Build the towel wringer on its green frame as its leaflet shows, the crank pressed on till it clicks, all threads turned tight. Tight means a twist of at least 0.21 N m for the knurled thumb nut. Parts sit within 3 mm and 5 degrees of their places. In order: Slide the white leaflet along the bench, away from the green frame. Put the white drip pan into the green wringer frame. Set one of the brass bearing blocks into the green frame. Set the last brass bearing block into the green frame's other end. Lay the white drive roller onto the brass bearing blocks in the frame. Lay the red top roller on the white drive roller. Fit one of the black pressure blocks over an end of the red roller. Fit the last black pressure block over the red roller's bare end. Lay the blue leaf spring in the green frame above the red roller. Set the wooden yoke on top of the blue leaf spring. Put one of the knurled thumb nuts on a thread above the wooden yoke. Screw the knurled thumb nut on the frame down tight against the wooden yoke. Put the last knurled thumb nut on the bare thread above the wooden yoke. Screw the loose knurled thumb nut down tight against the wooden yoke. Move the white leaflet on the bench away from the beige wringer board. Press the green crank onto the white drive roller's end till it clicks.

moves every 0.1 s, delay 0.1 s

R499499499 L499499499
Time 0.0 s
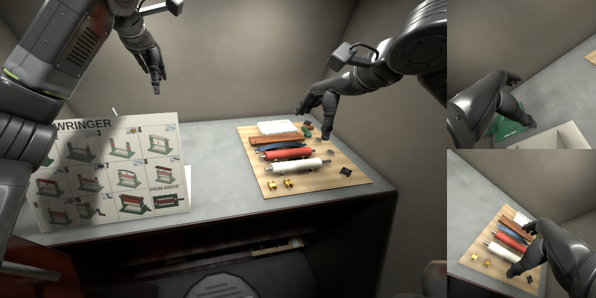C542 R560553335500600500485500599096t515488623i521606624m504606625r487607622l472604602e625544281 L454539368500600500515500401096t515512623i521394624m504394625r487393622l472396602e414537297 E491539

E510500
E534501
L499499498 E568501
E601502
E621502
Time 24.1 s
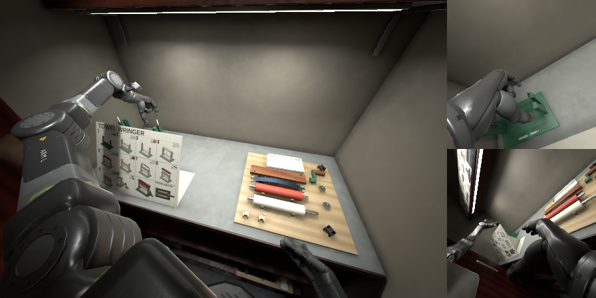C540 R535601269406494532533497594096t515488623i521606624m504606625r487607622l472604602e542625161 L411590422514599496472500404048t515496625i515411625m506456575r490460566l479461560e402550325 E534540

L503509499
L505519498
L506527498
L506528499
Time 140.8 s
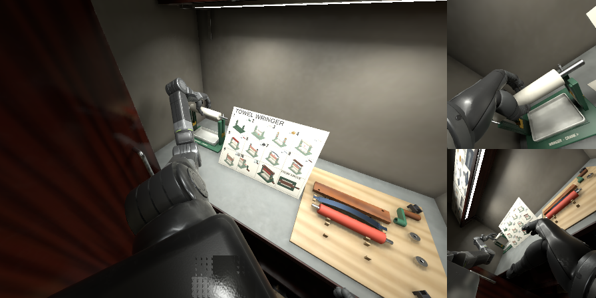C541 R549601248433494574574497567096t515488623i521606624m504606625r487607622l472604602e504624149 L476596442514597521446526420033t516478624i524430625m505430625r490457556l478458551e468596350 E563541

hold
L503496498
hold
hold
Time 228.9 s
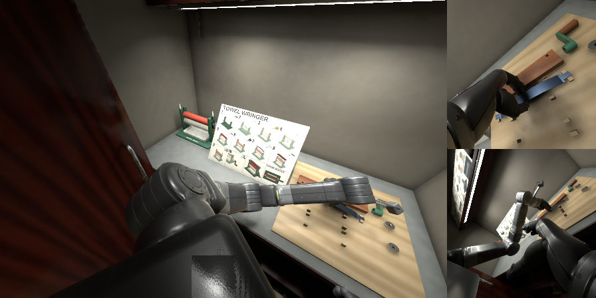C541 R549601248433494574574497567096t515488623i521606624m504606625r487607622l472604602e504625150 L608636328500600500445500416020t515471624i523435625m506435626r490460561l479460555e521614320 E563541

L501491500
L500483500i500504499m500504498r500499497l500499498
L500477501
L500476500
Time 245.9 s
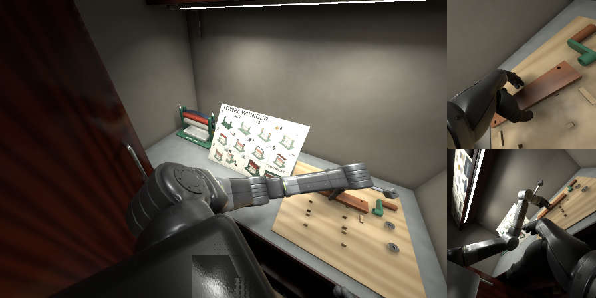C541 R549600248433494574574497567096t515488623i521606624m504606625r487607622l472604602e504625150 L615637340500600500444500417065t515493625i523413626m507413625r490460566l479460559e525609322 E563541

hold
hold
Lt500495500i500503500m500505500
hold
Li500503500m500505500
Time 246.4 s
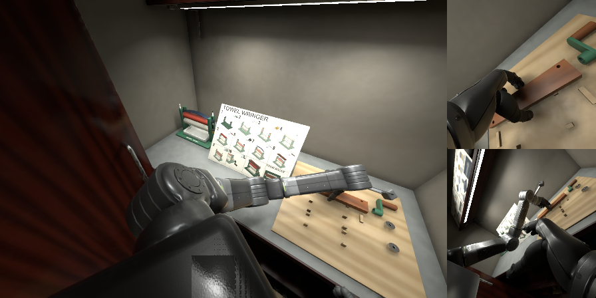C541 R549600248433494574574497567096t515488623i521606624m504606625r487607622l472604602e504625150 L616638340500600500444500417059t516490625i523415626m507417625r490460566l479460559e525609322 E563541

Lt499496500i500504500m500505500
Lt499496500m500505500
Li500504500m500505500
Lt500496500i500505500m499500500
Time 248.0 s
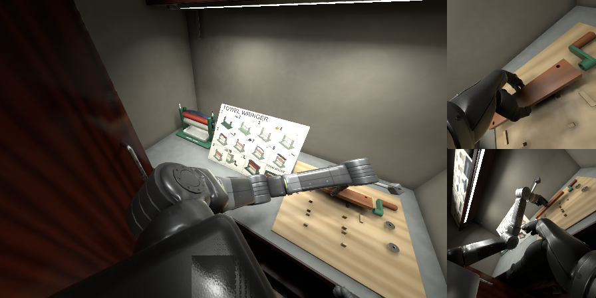C541 R549600248433494574574497567096t515488623i521606624m504606625r487607622l472604602e504625150 L616628340501600500445501416044t515483624i523424626m506424625r490460559l479459554e527606323 E563541

L500488500
L500496500t502465489r500499498l500499498
hold
hold
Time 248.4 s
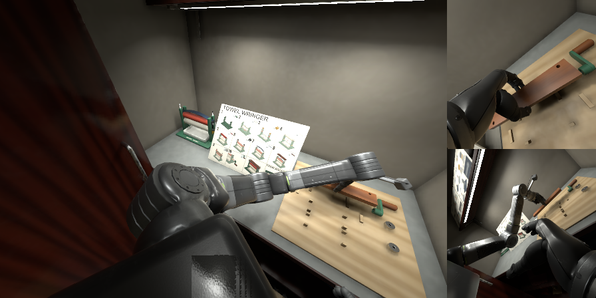C541 R549600248433494574574497567096t515488623i521606624m504606625r487607622l472604602e504625150 L616625340500600500445500417044t515483624i523424626m506424625r490459557l478458552e528605323 E563541

L500483501502499498500r499499499l500500499
L501467501505498495500e503490507
L502450502507498493500
L502446503508498492500
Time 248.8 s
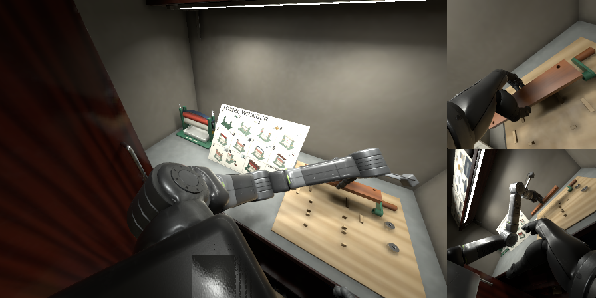C541 R549601248433494574574497567096t515488623i521606624m504606625r487607622l472604602e503625150 L616615340506600506447508416044t515483624i523424626m506424625r490458556l478458551e529603325 E563541

L502441503508498492500
L502441503509497491500
L501441503509497492500
L498442505509497492500
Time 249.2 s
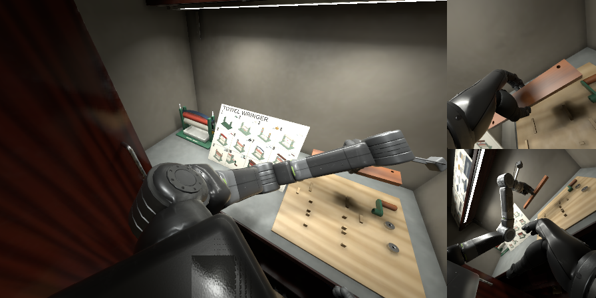C541 R549601248433494574574497567096t515488623i521606624m504606625r487607622l472604602e503625150 L617592342517597518452524416044t514483624i523424626m506424625r490458556l478458551e533596327 E563541

L493443509508498492500
L486446514508498492500e500480516
L476453520507498494500e492484521
L468461525506498496500e485489523
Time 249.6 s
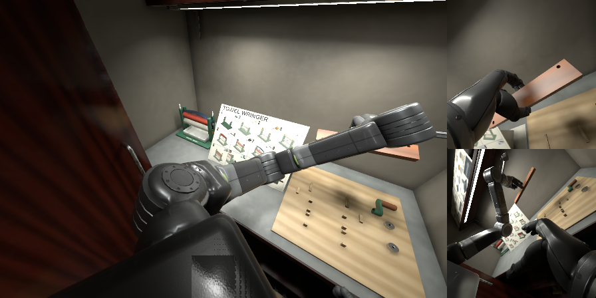C541 R549601248433494574574497567096t515488623i521606624m504606625r487607622l472604602e503625151 L613571347526592529457538418044t514483624i523424626m506424625r490458556l478458551e534588333 E563541

L461471530505498497500e477495525
L457481532504499499500
L454491533
L453495533501500501500
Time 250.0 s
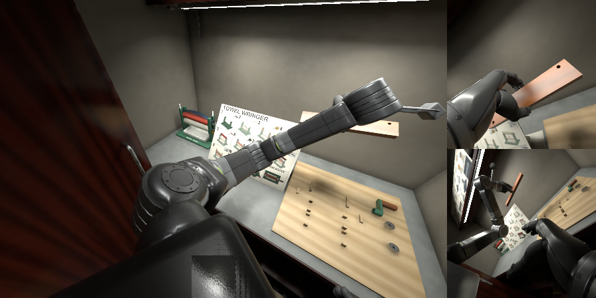C541 R549601248433494574574497567096t515488623i521606624m504606625r487607622l472604602e504625150 L597562360528590534459543419044t514483624i523424626m506424625r490458556l478458551e523587343 E563541

L453498533501499502500
L453499533501499502500
L453499533501499502500
L453499533501500502500e453501516
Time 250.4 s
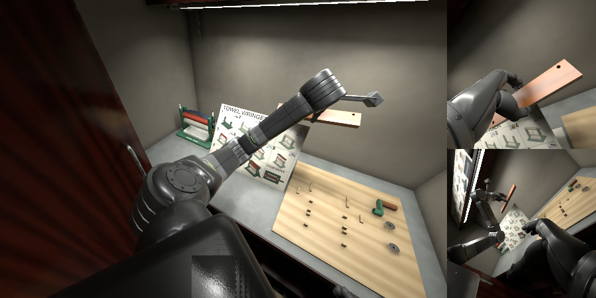C541 R549600248433494574574497567096t515488623i521606624m504606625r487607622l472604602e504625150 L578562374526590535459543420044t514483624i523424626m506424625r490458556l478458551e507590350 E563541

L453498532501500503500
L454498532
L453499532500499502500
L453499532500499502500
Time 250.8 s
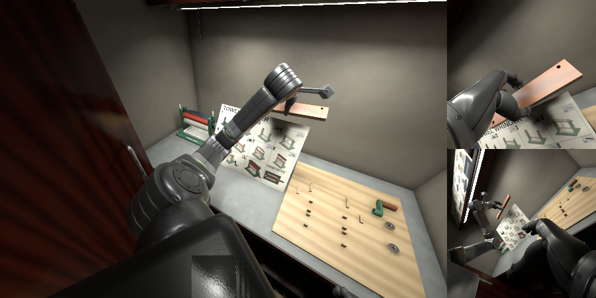C541 R549601248433494574574497567096t515488623i521606624m504606625r487607622l472604602e504625150 L559562387523590536458543420044t514483624i523424626m506424625r490458556l478458551e489591354 E563541

L454498532499500503500
L453498533499500503500
L453499532498500503500
L453499532498500503500
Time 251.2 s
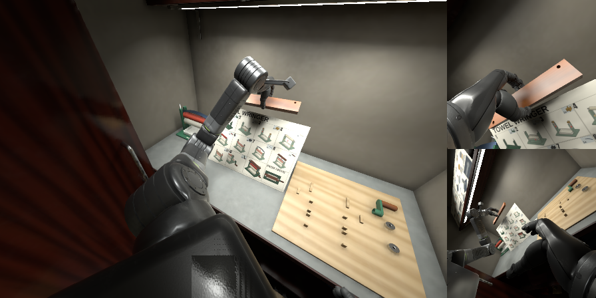C541 R549601248433494574574497567096t515488623i521606624m504606625r487607622l472604602e504625150 L540562400520592534457540419044t514483624i523424626m506424625r490458556l478458551e474591355 E563541

L453499531497500503500
L454498531497500503500
L454499531496500503500
L453498532496501503500
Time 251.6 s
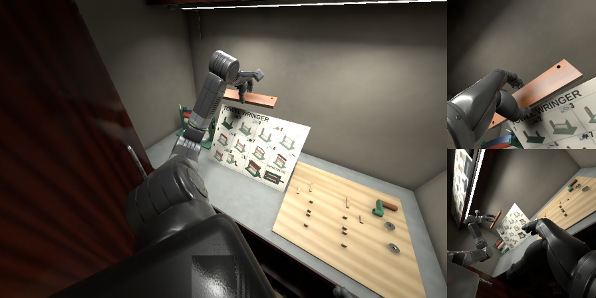C541 R549601248433494574574497567096t515488623i521606624m504606625r487607622l472604602e504624150 L521562413517594530455535418044t514483624i523424626m506424625r490458556l478458551e466590354 E563541

L453499532496501503500
L452498532496501503500
L453499531496500503500
L454498531496500503500
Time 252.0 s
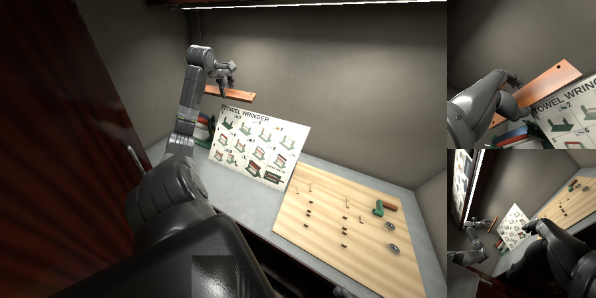C541 R549601248433494574574497567096t515488623i521606624m504606625r487607622l472604602e504624150 L501563426515596524452528417044t514483624i523424626m506424625r490458556l478458551e461585355 E563541

L453499532496500504500
L453499532496501504500
L453501531496501504500
L454503531496501504500
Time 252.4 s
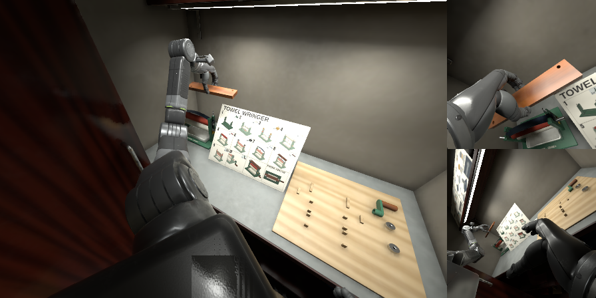C541 R549601248433494574574497567096t515488623i521606624m504606625r487607622l472604602e504625150 L482563438511598517450520416044t514483624i523424626m506424625r490458556l478458551e456575357 E563541

L456509530495501504500
L460517528494502505500
L470526520493502505500
L481533512493502506500
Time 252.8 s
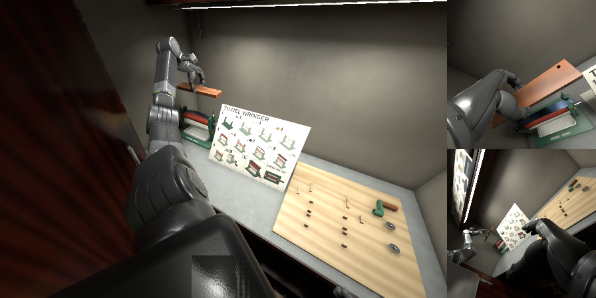C541 R550601248433494574574497567096t515488623i521606624m504606625r487607622l472604602e505625150 L466570449505600508447510416044t514483624i523424626m506424625r490458556l478458551e451559358 E563541

L492536506494502505500e492481498
L496532503495502505500e491480496
L498527500496501503500e495486498
L500520499e501503500
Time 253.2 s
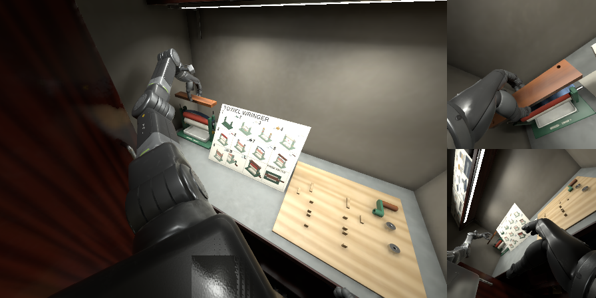C541 R550601248433494574574497567096t515488623i521606624m504606625r487607622l472604602e505625150 L462583451499600500444500417044t514483624i523424626m506424625r490458556l478458551e448552357 E563541

L502515499500500500500e505518503
L503512499e505520501
L502509498m500518493r500499499e503515501
Le501506501
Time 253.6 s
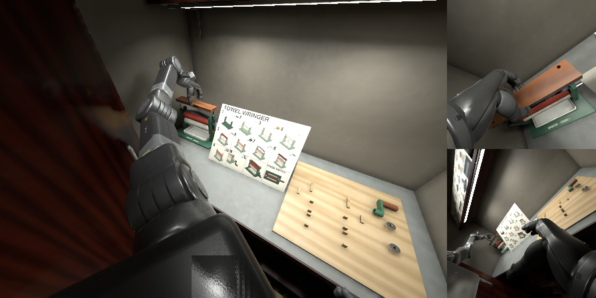C541 R550600248433494574574497567096t515488623i521606624m504606625r487607622l472604602e505625150 L462589451500600500444500417044t514483624i523424626m506424625r490458556l478458551e449558357 E563541

hold
L502498498
hold
hold
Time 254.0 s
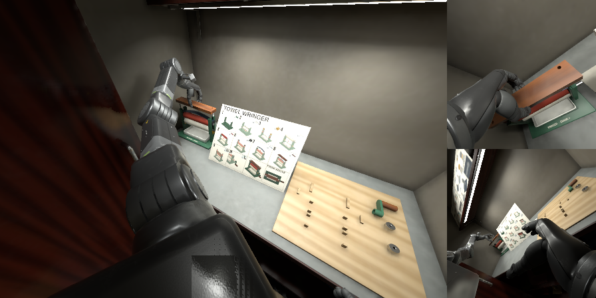C541 R550601248433494574574497567096t515488623i521606624m504606625r487607622l472604602e505624150 L462590451499600500444500417044t514483624i523424626m506424625r490457556l478458551e450559357 E563541

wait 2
L502499498
L502501498499500500500
L502504497499499500500
L502504497
L502505497499499500500
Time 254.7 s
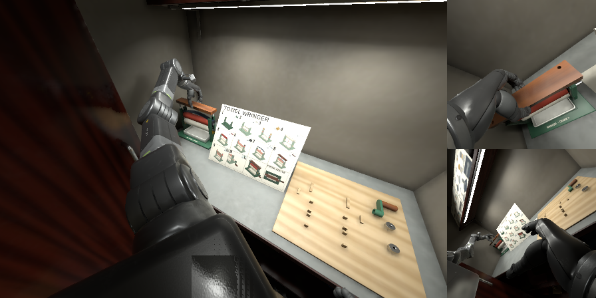C541 R550601248433494574574497567096t515488623i521606624m504606625r487607622l472604602e505625150 L463591451500600499445499417044t514483624i523424626m506424625r490457556l478458551e450560357 E563541

L502505497499499500500
hold
hold
hold
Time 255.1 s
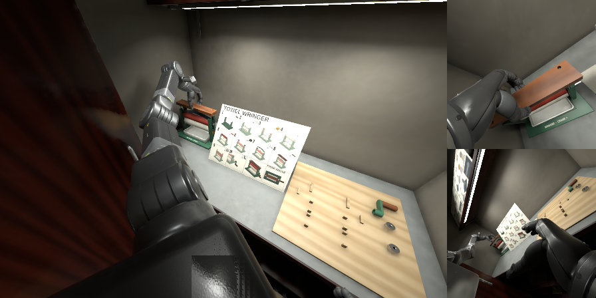C541 R550601248433494574574497567096t515488623i521606624m504606625r487607622l472604602e505624150 L463593450500600498445499416044t514483624i523424626m506424625r490457556l478458551e450562357 E563541

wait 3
L501500498
L501502498
L502505498
L502505498
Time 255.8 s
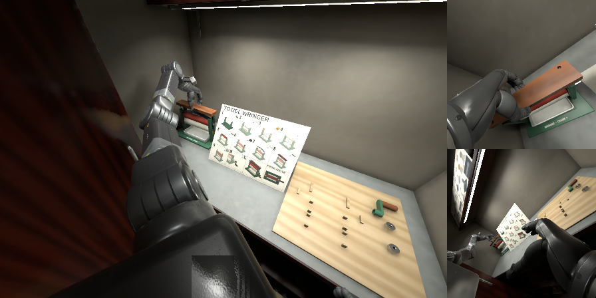C541 R550601248433494574574497567096t515488623i521606624m504606625r487607622l472604602e505625150 L463594450500600499445499416044t514483624i523424626m506424625r490457556l478458551e450562357 E563541

L501505498
L501504499
L502505499
L502504498
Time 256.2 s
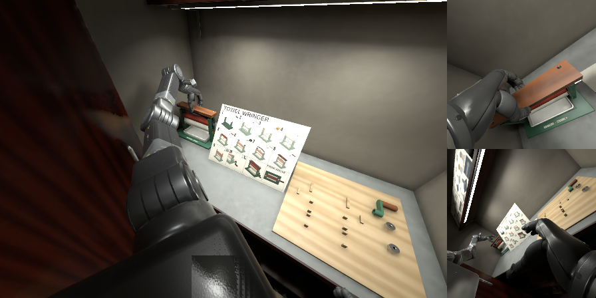C541 R550601248433494574574497567096t515488623i521606624m504606625r487607622l472604602e505624150 L463596450500600498445499416044t514483624i523424626m506424624r490457556l478458551e450564357 E563541

L502505498
L501505498
L501505498
L502503498
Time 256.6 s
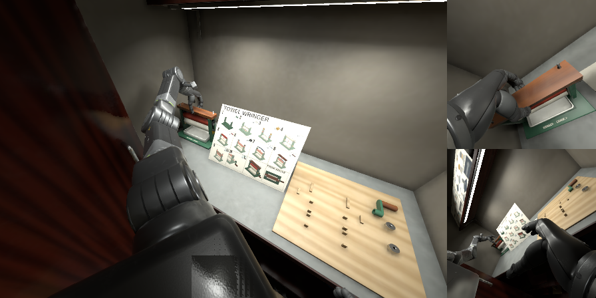C541 R550601248433494574574497567096t515488623i521606624m504606625r487607622l472604602e505624150 L463598450500600499445499416044t514483624i523424625m506424624r490457556l478458551e450566357 E563541

L501499499
hold
L501499499
L502499498
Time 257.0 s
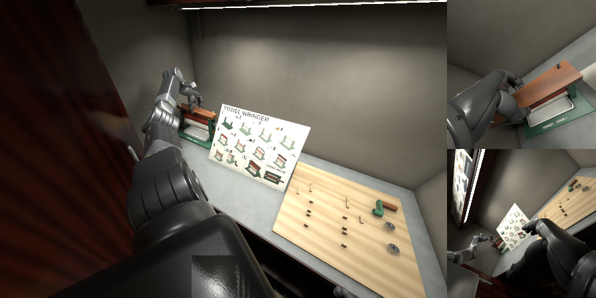C541 R549601248433494574574497567096t515488623i521606624m504606625r487607622l472604602e505625150 L463598450500600499445499416044t514483624i523424625m506424624r490457556l478458551e450565357 E563541

hold
hold
Lt503467491i499517497m500516496
Lt501485498i499508499m500507499
Lt500501500i500499500m499500500
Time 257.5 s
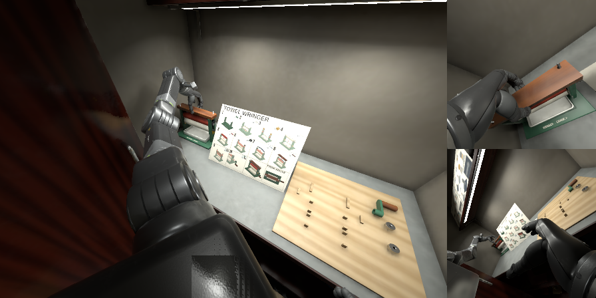C541 R550601248433494574574497567096t515488623i521606624m504606625r487607622l472604602e505625150 L463598450500600499445499416044t514483624i523424626m507424625r490457556l478458551e450565357 E563541

Lm500499500
Lt500501500i500498500m500499500
Lt500501500i500498500m500498500
Lt500503500i500496500m500496500
Lt501509500i500492500m500490500r500501504l500501504
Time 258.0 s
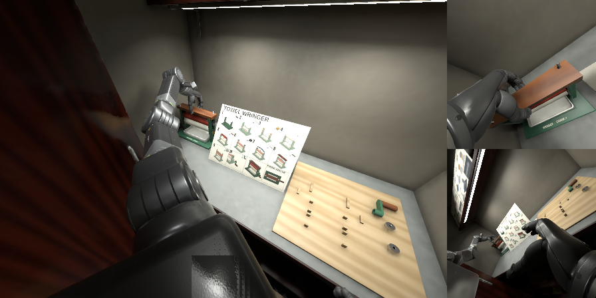C541 R550601248433494574574497567096t515488623i521606624m504606625r487607622l472604602e505625150 L463598450500600499445499416051t514487625i523421626m506421625r490457556l478458551e450565357 E563541

Lt501508500l500501503
Lt501505500m500495500r500502507l501502506
Lt500501500m500500501r500501503l501500503
L502492498t500499500r500500502l500500503
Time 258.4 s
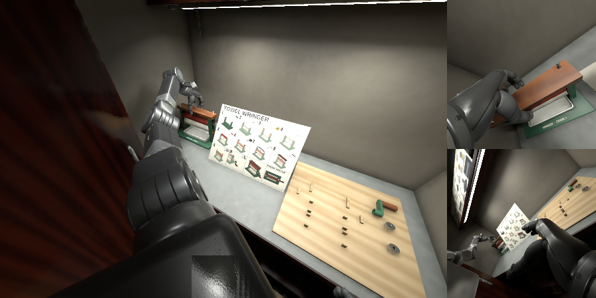C541 R550601248433494574574497567096t515488623i521606624m504606625r487607622l472604602e505625150 L463599450500600498445499416065t515494625i523414626m506413625r490459562l478460556e450565357 E563541

L502482498m500501500r500500502l500500502
L502471499
L502466499r500500502
L502468498r500500502l501500501e495470500
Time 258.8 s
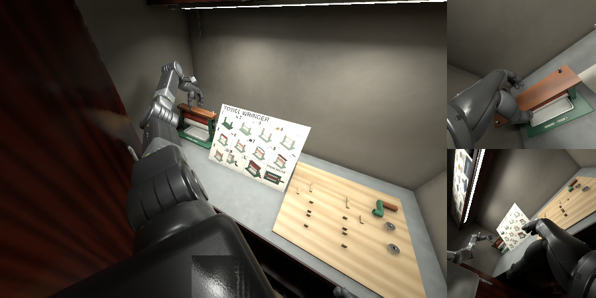C541 R550601248433494574574497567096t515488623i521606624m504606625r487607622l472604602e505625150 L463589450500600499445498416064t515493625i523414626m506414625r490459564l478460558e450559357 E563541

L501476498e492467498
L501486498e492474498
L501494499l500501501e497487497
hold
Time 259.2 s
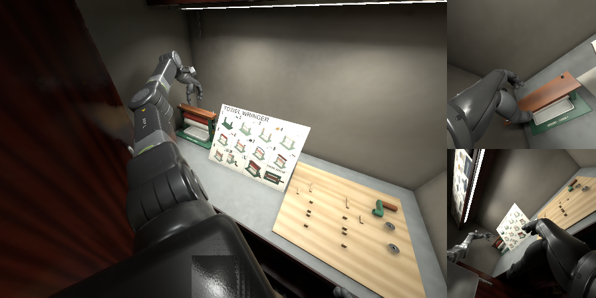C541 R550601248433494574574497567096t515488623i521606624m504606625r487607622l472604602e505624150 L463583450500600499445499416064t515493625i523414626m506414625r490459565l479460559e447549357 E563541

Lr500500501
hold
hold
hold
Lt500501500i500498500m500502500
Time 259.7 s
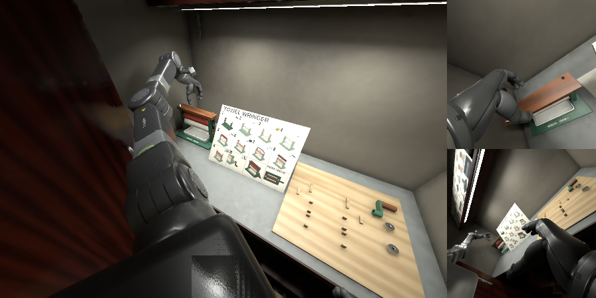C541 R550602248433494574574497567096t515488623i521606624m504606625r487607622l472604602e504624150 L463584450500600499445499416064t515493625i523414626m506414625r490459566l478461560e447550356 E563541

Lt500506500i498493500m499516494
Lt500513500i495486500m499534478
L502499498t500517499i493484499m500538462
Lt500513498i494489497m501525461
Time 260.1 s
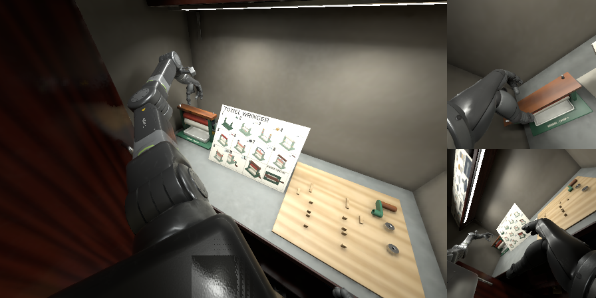C541 R550602248433494574574497567096t515488623i521606624m504606625r487607622l472604602e504624150 L463584450500600499445499416067t515505625i519399626m505447604r490459566l478461560e447550356 E563541

Li498495498m501509475
Li498498499m501502489
Li499496499m500501494
Lm500500495
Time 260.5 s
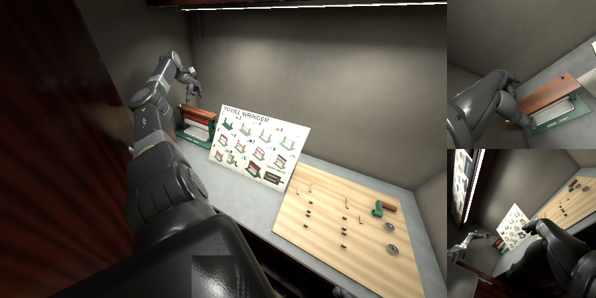C541 R550602248433494574574497567096t515488623i521606624m504606625r487607622l472604602e504624150 L463584450500600498445499416070t515512623i515397625m506457577r490459566l478461560e447550356 E563541

Lm500500497
hold
L503499498
L510499497500502499500
L521500495500505498500
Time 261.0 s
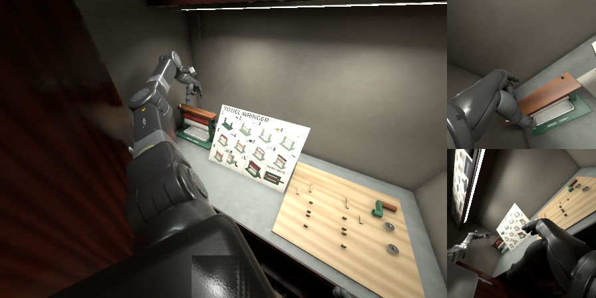C541 R550602248433494574574497567096t515488623i521606624m504606625r487607622l472604602e504624150 L463584450500600498445499416071t515512623i515394624m506457574r490459566l478461560e448550357 E563541

L533500492500508497500
L542498489500510497500e504514502
Re501504500 L548496485500511496500e502518501
L550493481501512495500e502521500
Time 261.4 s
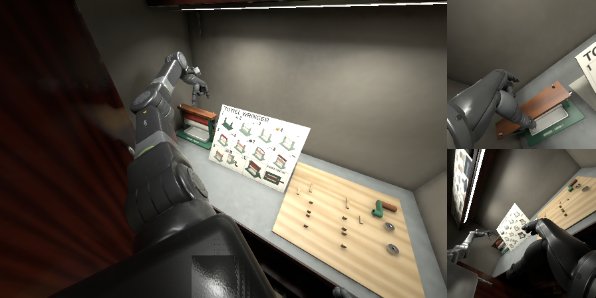C541 R550601248433494574574497567096t515488623i521606624m504606625r487607622l472604602e505625150 L476583447503600498436501423071t515512623i515394624m506457574r490459566l478461560e449554357 E563541

L547489477502513494500e500520500
L542486475503512493500e499522499
L532483475504510494500e498522497
L523481475505508494500e497523496
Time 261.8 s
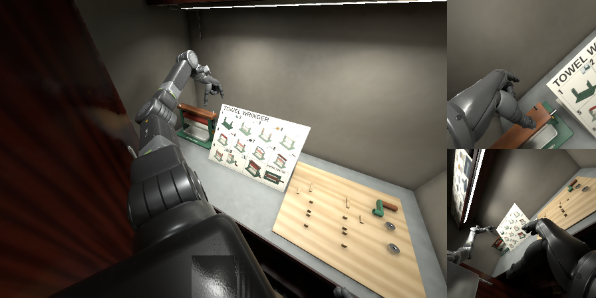C541 R549601248433494574574497567096t515488623i521606624m504606625r487607622l472604602e505624150 L493579439511599500425508435071t515512623i515394624m506457574r490459566l478461560e448562356 E563541

L515480476505506495500e496520495
L507480477505504496500e495519494
L501481480505502497500e495516494
L498485483505501497500e494514494
